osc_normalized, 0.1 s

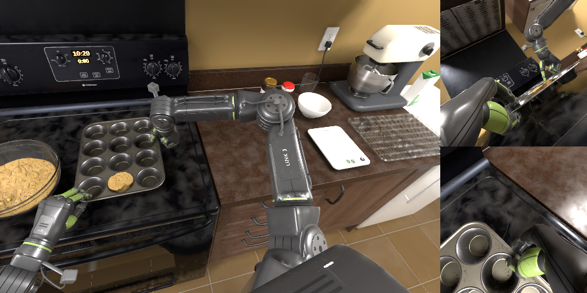R 573 -375 965, 56 27 -78, -31 -80 -50, 0, tips 17 40 124, 22 55 124, 7 52 125, -10 41 57, -22 41 51. L 576 -90 970, 28 -76 -58, -22 54 -81, 0, tips 15 -38 122, 23 -53 125, 7 -52 126, -10 -41 57, -22 -41 51. Camera 141 35 1570, 27 -62 -73, -86 -49 10

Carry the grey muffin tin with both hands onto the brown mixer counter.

[0.002, 0.002, 0.041, 0.000, 0.000, 0.000, 1.00, -0.006, 0.000, 0.000, 0.000, 0.000, 0.000, 0.000, 0.000, 0.000, 0.000, 0.010, -0.008, 0.000, 0.000, 0.000, 0.003, 0.000, 0.044, 0.000, 0.000, 0.000, 1.00, 0.000, 0.000, 0.000, 0.000, 0.000, 0.000, 0.000, 0.000, 0.000, -0.002, -0.007, -0.004, 0.000, 0.000, 0.000]
